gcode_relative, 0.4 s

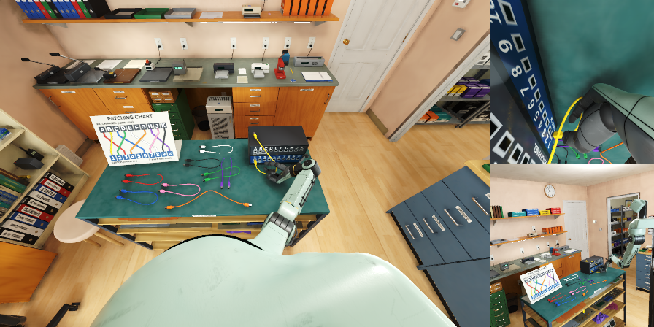R 518 -438 920, 91 41 -9, -16 13 -98, 9, tips 19 36 149, 21 76 150, 8 53 89, -13 49 80. Base. Head -31 52. Camera 95 -39 1676, 53 -32 -79, -51 -86 0

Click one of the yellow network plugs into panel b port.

G91 G1 X9.2 Y7.8 Z-0.3 A-1.1 B0.1 C-2.5 S8.8
